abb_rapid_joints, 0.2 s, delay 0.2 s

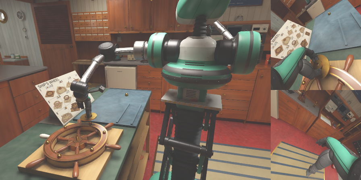R joints 91 0 -46 61 36 -101 40, 596 14 471, 0 0 -100, 100 0 0, 96, tips 15 -12 123, 21 106 124, 4 106 125, -13 107 122, -28 104 102. L joints 89 98 114 95 108 102 24, -260 520 130, 1 0 -100, -77 -63 -1, 30, tips 15 -22 124, 24 -66 125, 6 -67 126, -10 -43 56, -22 -42 51. Torso joints 375. Base. Camera -876 -70 558, 85 40 -34, 42 -91 -2
T_ROB_R: MoveAbsJ [90.9,0.0,-46.4,61.5,36.1,-101.3,40.5], vmax, fine, tool0;
T_ROB_R: g_MoveTo 96.0;
T_ROB_R: Set_thumb [14.9,-12.0,123.1];
T_ROB_R: Set_index [21.1,105.6,124.2];
T_ROB_R: Set_middle [3.9,106.3,125.3];
T_ROB_R: Set_ring [-12.6,106.7,121.6];
T_ROB_R: Set_little [-28.2,104.4,102.2];
T_ROB_L: MoveAbsJ [89.4,97.8,114.1,95.4,107.5,102.0,24.3], vmax, fine, tool0;
T_ROB_L: g_MoveTo 29.7;
T_ROB_L: Set_thumb [15.2,-22.0,124.3];
T_ROB_L: Set_index [23.5,-66.4,125.1];
T_ROB_L: Set_middle [6.4,-67.1,125.6];
T_ROB_L: Set_ring [-10.0,-42.9,56.0];
T_ROB_L: Set_little [-21.8,-41.9,51.2];
Set_torso [375.1];
Set_base [0.0,0.0,0.0];

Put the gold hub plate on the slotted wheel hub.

T_ROB_R: MoveAbsJ [90.9,0.0,-46.4,61.3,36.1,-101.1,40.4], vmax, fine, tool0;
T_ROB_L: MoveAbsJ [90.0,118.1,114.7,75.2,100.7,100.3,27.8], vmax, fine, tool0;
T_ROB_L: g_MoveTo 15.3;
T_ROB_L: Set_thumb [18.2,-53.5,113.4];
T_ROB_L: Set_index [21.3,-51.4,120.2];
T_ROB_L: Set_middle [5.7,-50.1,118.6];
T_ROB_L: Set_ring [-10.2,-43.2,55.8];
T_ROB_L: Set_little [-21.2,-41.1,51.4];
